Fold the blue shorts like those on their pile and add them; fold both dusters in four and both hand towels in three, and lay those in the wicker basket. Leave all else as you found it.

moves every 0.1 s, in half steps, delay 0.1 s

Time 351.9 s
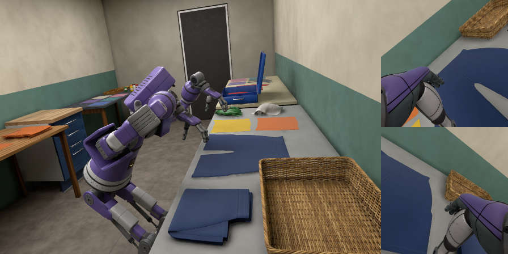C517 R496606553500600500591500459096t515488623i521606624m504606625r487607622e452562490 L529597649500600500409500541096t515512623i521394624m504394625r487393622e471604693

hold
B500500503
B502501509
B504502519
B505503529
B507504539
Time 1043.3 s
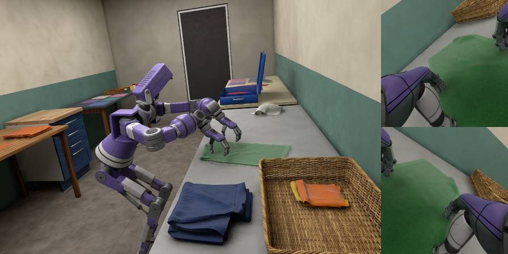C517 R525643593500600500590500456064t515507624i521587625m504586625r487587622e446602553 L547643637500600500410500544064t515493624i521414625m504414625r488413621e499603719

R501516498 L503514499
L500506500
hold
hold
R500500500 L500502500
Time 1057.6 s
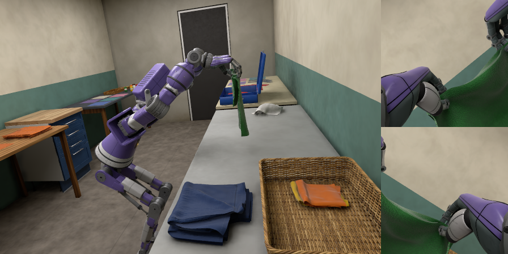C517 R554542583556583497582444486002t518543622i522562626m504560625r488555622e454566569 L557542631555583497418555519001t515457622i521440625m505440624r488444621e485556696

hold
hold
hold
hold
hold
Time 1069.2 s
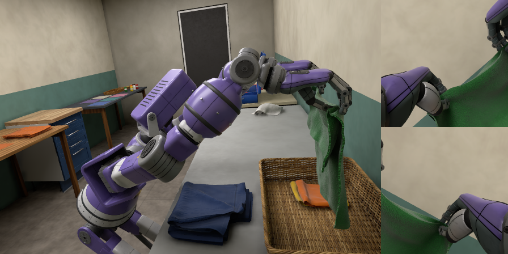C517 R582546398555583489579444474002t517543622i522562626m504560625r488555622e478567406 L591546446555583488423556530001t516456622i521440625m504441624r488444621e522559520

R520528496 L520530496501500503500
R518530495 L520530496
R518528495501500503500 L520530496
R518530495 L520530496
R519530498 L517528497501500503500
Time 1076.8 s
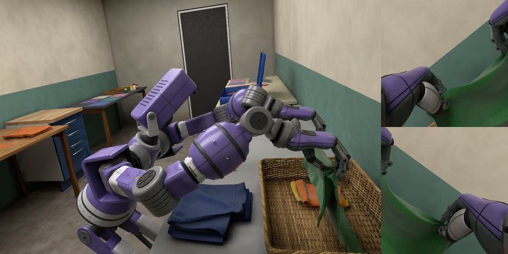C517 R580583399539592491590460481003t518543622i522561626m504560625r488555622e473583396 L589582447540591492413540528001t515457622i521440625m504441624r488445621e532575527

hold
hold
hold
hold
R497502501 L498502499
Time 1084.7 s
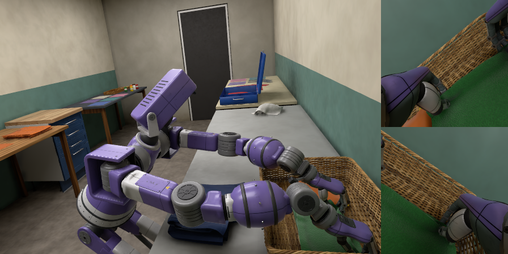C517 R596644395517598496594483472003t517542623i522561625m504559625r488555622e491604412 L606645443517598496407518534000t516457623i522441625m504442625r488447621e531603515

R504500500t499508497i499491497m500496498r500501500 L505500498t500494498i499507498m501502500r500498500
R503502497t498498500i499496499m500500499r500505500 L505498498t500503500i500503499m500499500r500495500
R505500498t498491502i499500500m500502500r500507500 L505498498501498498500t499509502i500498500m500496501r500492500
R504500500499500497500t498490502 L504500500i500499500m500497501r500494500
R504500500t498488502i500503500m501504501r500505500 L504502500499500497500t499512501i500495500m500494500r500493500
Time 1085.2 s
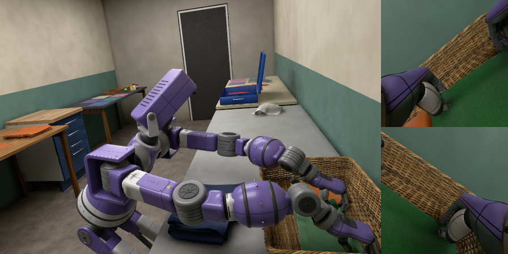C517 R597644395518598497594482472007t516539623i521561626m504560625r488559622e492604413 L607644443518598496407518533005t515461623i521441625m504441625r488443621e530603513

R503502497t499491501i500502500m500502501 L504500500t500505501i500498500m500498500r500498500
R504500500t499489500i500505500m500504500r500505500 L504500500t500506500i500495500m500495500r500495500
R504502500499500497500t499493500i500502500m500501500r500502500 L505500498501500498500t500503500i500498500m500498500r500498500
R505502498t500490500i500505500m500505500r500505500 L505500498t500507500i500495500m500495500r500494500
R505502498t500492500m500504500 L505500498t500507500
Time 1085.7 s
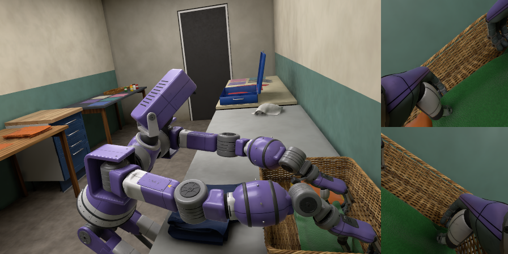C517 R599644395520598496594480472023t514527624i521565625m504565625r488566622e492604414 L608644443519598496408519533021t515471624i521436625m504435626r488435621e530603512

R507500499499500497500t500492500 L507500499499500497500
R510502498500500496500 L510500498498500495500
R520502496499500493500t500497501 L518500495497500492500
R527498495499500488500t500499501 L525498494498500490500
R522494495497500488500t500502501 L524492496499498488500t500499500
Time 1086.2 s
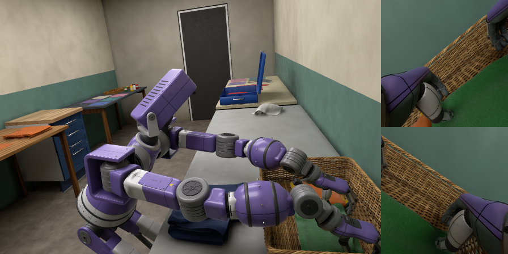C517 R601644394523597496593477472035t514519624i521568626m504568625r488569622e495604418 L611644442523597495408523533031t515478624i521432626m504432625r488431621e528603509

R515486496497502488500t501502500i500498500m500499500r500498500 L515484496497498488500i500499500m500499500
R507472499498500490500t501508498i500495499m500497499r500493500 L505472498498500490500
R502460501498500495500t501505499i500502500m500501500r500501500 L501460503t500499500i500498500m500499500r500499500
R496454498t500503500i500503500 L497454501t500499500i500499500
R496452500i500505500m500503500r500506500 L494452499i500499500m500499500r500499500
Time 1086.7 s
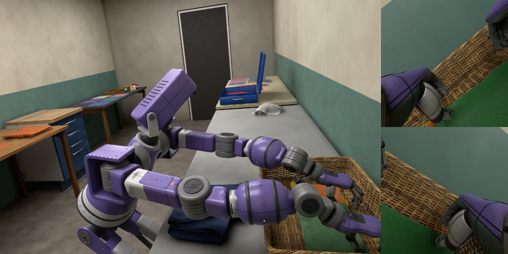C517 R605638393531595494591469473027t515524624i521566625m504567625r488565622e495603417 L615638442531595494410531532031t515477624i521431626m504431626r488431621e528601509

R493454501t500499500i500502500m500502500 L493456501r500499500
R489456504502500501500t500499500 L491458505t500501500i500499500m500499500r500499500
R485458504501500503500m500501500 L487458505501500503500e508474521
R482458505t500499500i500501500m500501500r500501500 L482458505i500499500m500499500r500499500
R481458507501500503500t500499500 L481458507500500504500
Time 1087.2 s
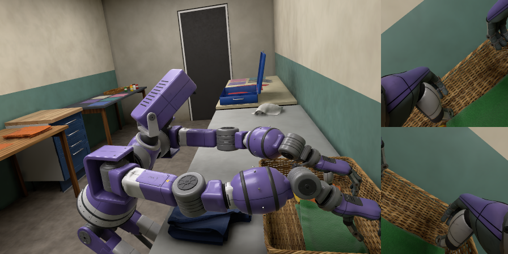C517 R602627394530595494591469472032t515523624i521570625m504570625r487571622e492598413 L612627442530595494410530532032t515477624i521430626m504430626r488429621e530595513

R480460506500500504500i500501500m500501500 L480460506t500501500i500499500m500499500r500499500
R480462506t500499500i500501500m500501500 L479464508501500503500m500499500r500499500
R477464507501498503500t500499500i500501500m500501500r500501500 L477464507501500503500t500501500i500499500m500499500r500499500
R477466507501498503500m500501500 L477466507t500501500r500499500
R476468509501498503500t500499500i500501500m500501500 L475468506500500504500t500501500i500499500m500499500r500499500
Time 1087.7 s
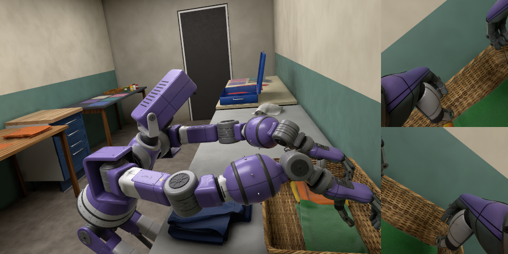C517 R597616396528596494592471472034t515522624i521572625m504572625r487572622e488593408 L607616444528596495410528532035t515478624i521429626m504428626r488428622e532590518

R476470509500496504500t500499500 L475470506
R474470508500494504500i500501500m500501500r500501499 L475470506501500503500t500501500i500499500r500499500
R473472510500494504500t500499500 L473472507501500503500
R470474513498494504500t500499500r500501500 L470472508500500504500t500501500m500499500
R469474514498494504500 L468474507502500505500
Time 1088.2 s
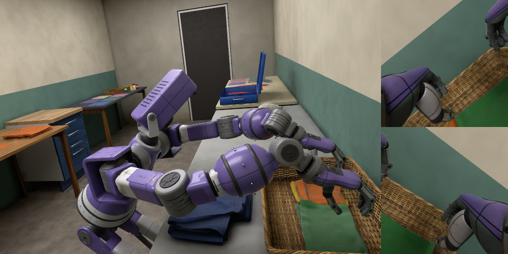C517 R590608398525597495594474476037t515521624i521573625m504573625r487573621e483590403 L600608445525597495409526532037t515479624i521427626m504427626r488426622e533586522

R467474514501494503500t500499500i500501500r500501500 L468474507t500501500i500499500
R467476514501494503500 L465478508501500503500e502480519
R467478515500494504500t500499500m500501500 L465478508501500503500t500501500m500499500r500499500
R466478517498494504500 L464478508500500504500
R465482515498494504500 L464482508500500504500
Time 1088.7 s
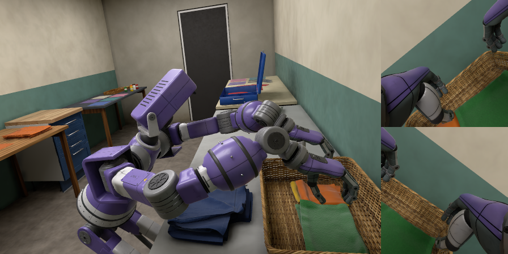C517 R582602402523597496595477481038t515520624i521574625m504573625r487574621e478587398 L591602447523597496408523532039t515480624i521426626m504426626r488426622e534582526

R470484513500494504500 L468484507501500503500
R475488511 L473488505501500503500
R482492510 L482492505
R490496507500498500500 L490496502
R495498502 L495498502
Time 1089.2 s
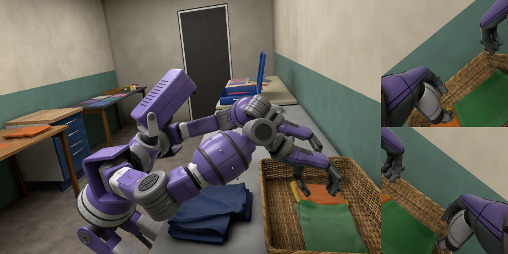C517 R574598405521598496597479485039t515520624i521574625m504574625r487574621e473586395 L583598449520598496408521532039t515480624i521426626m504426626r488425622e534580529

hold
hold
hold
B500501500
B499503502
B499506503
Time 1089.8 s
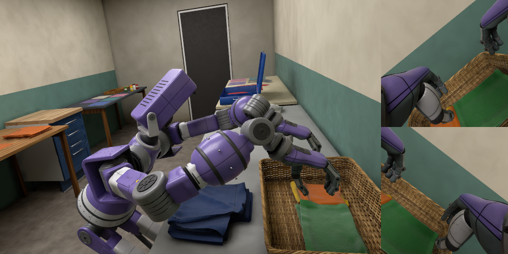C517 R573598405521598496597479485039t515520624i521574625m504574625r487574621e473586395 L583598449520598496408520532039t515480624i521426626m504426626r488425622e534580530

B498510505
B498513507
B497517509
B497520510
B496523511
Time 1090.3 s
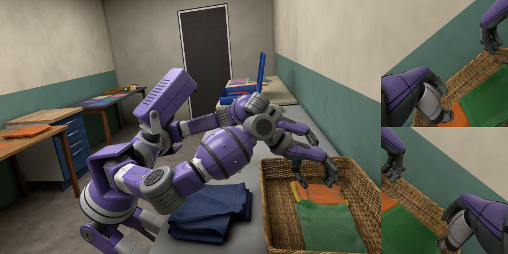C517 R577598415521598497597479488039t515520624i521574625m504574625r487574621e476586401 L585598460520598497407520530039t515480624i521426626m504426626r488425622e535580537

B495525513
B495528514
B495530516
B494532517
B493534518
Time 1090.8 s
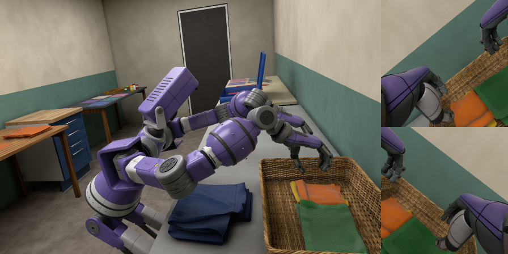C517 R584598438521598498597479493039t515520624i521574625m504574625r487574621e483586418 L590598483520598498405520525039t515480624i521426626m504426626r488425622e536580557

B493536518
B493538519
B493539520
B493540521
B492540521
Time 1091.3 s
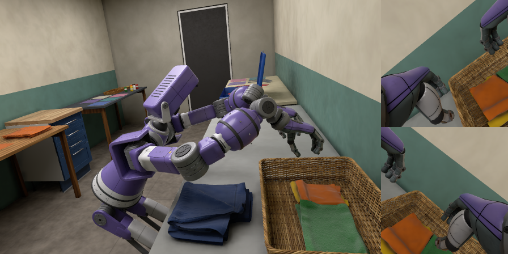C517 R592598472521598499598479500039t515520624i521574625m504574625r487574621e494586447 L595598517520598499404520518039t515480624i521426626m504426626r488425622e535580589

L500500500 B492541521
B492541521
B493540521
B493539520
B493539520
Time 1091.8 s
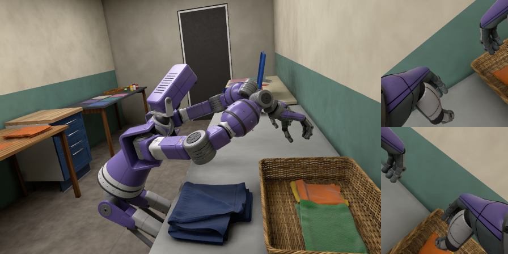C517 R597598504521598501597479507039t515520624i521574625m504574625r487574621e501586469 L597598549521598500403520511039t515480624i521426626m504426626r488425622e532580613

B493538520
B493537519
B493535518
B494533517
B495530516
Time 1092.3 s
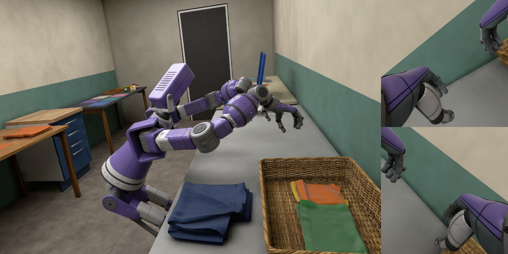C517 R600598536521598502597479514039t515520624i521574625m504574625r487574621e506586494 L596598580520598502402520505039t515480624i521426626m504426626r488425622e528580641

B495528515
B495526513
B496523511
B496520510
B497517509
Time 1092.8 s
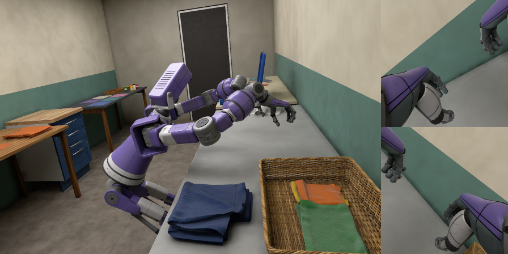C517 R601598560521598503596479519039t515520624i521574625m504574625r487574621e510586516 L595598604520598503402520499039t515480624i521426626m504426626r488425622e522580663

B498514508
B498511506
B499508504
hold
B500502501
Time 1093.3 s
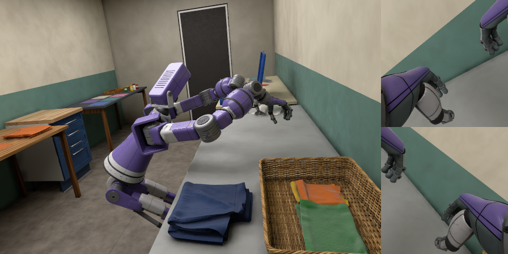C517 R601598568521598504595479521039t515520624i521574625m504574625r487574621e511586522 L594598613520598503402520497039t515480624i521426626m504426626r488425622e520580670

B502503504
B505507508
B508512513
B510517517
B513520522
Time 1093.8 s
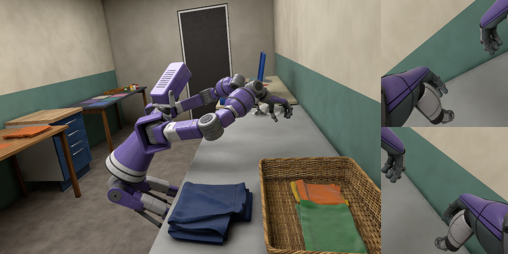C517 R605598577521598505595479523039t515520624i521574625m504574625r487574621e514586527 L596598621520598504402520495039t515480624i521426626m504426626r488425622e521580675

B515523525
B517526529
B519530533
B521533535
B522535537
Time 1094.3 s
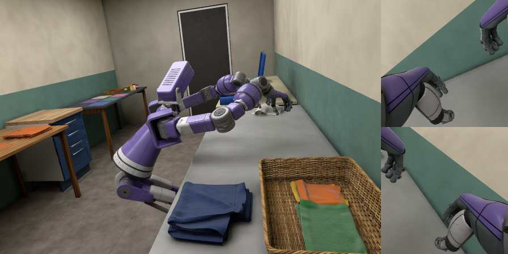C517 R616598610520598507592479533039t515520624i521574625m504574625r487574621e530586550 L603598653520598506403520485039t515480624i521426626m504426626r488425622e522580698

B523537540
B524539542
B524539542
B525540543
B525541544
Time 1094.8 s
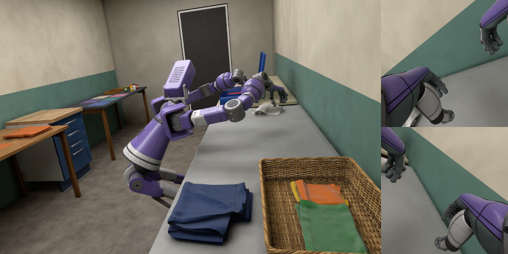C517 R625598660519598509586479547039t515520624i521574625m504574625r487574621e549586587 L606598701518598509407520470039t515480624i521426626m504426626r488425622e520580732

B525541544
B525540544
B525538542
B524538541
B522535538
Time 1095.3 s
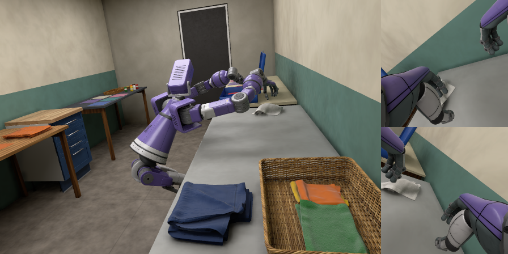C517 R627598713517598512578479560039t515520624i521574625m504574625r487574621e564586630 L602598751517598512413520456039t515480624i521426626m504426626r488425622e511580768

B521534537
B519530533
B517527529
B516524527
B513520522
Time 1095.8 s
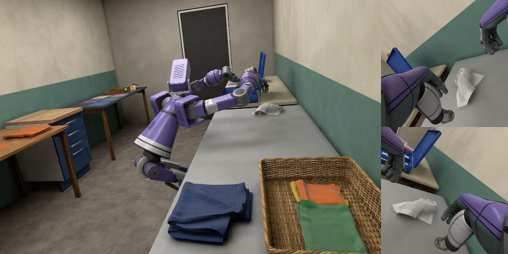C517 R623598755516598514570479569039t515520624i521574625m504574625r487574621e570586665 L593598789515598514419520446039t515480624i521426626m504426626r488425622e501580796

B511517518
B509513514
B506509510
B503505505
hold
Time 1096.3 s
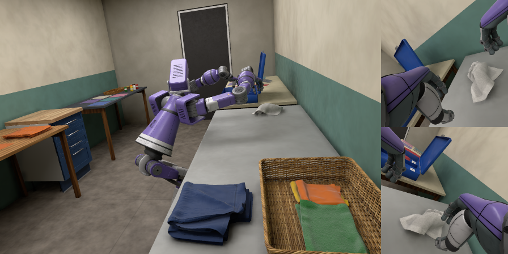C517 R619598774515598515566479572039t515520624i521574625m504574625r487574621e572586684 L588598806514598514422520441039t515480624i521426626m504426626r488425622e494580810

hold
hold
hold
hold
hold
B508502501
